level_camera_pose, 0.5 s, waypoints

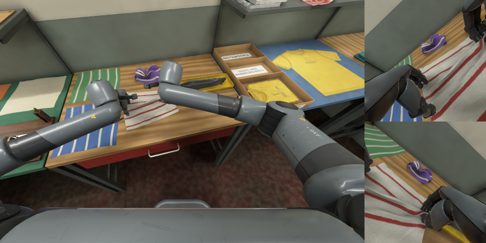R -72 481 495, 0 100 0, -17 0 98, 0, tips 16 43 121, 25 60 124, 6 57 123, -14 43 56. L -263 495 428, 0 100 2, 27 2 -96, 53, tips 17 -12 124, 27 -82 125, 6 -81 125, -13 -40 67. Base. Head 0 55. Camera 1305, 0 82 57, 100 0 0
R482620374500600500483500598000t500500500i500500500m500500500r500500500 L434624357500600502527502404053t500500500i500500500m500500500r500500500 B500500500 E500500

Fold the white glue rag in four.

Rt502510496i499492497m500495498r500499500 L434624359500600502529502404033t499490500i499511500m500510500
